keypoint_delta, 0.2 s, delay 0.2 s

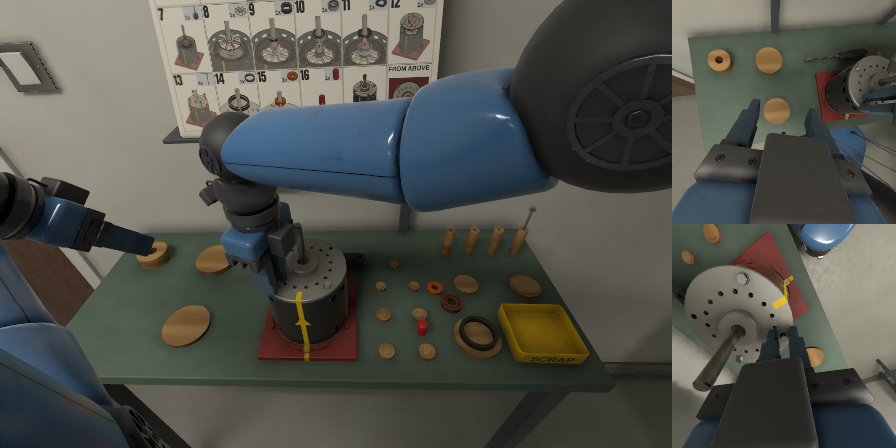R -117 372 321, 0 100 0, -39 0 -92, 18. L -322 288 333, 20 82 54, 94 0 -34, 66. Base. Camera 1314, -3 64 77, 100 5 0

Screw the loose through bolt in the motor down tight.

R500500501484499503515499497 L500500500 B500500500
